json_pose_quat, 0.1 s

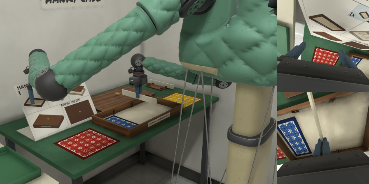R 588 -154 130, 0 0 -100, -8 -100 0, 5. L 814 344 207, 0 0 -100, 0 -100 0, 110. Base. Camera -465 1204 726, 58 -75 -32, -79 -61 -1
{"right": {"position": [0.588, -0.154, 0.130], "rotation": [0.001, -0.999, 0.039, 0.002], "gripper": 0.005}, "left": {"position": [0.814, 0.344, 0.207], "rotation": [0.001, 1.000, 0.000, -0.001], "gripper": 0.110}, "base": [0.000, 0.000, 0.000]}

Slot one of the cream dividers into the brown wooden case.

{"right": {"position": [0.565, -0.105, 0.132], "rotation": [0.000, -0.999, 0.036, 0.002], "gripper": 0.000}, "left": {"rotation": [0.000, 1.000, 0.000, -0.001]}}
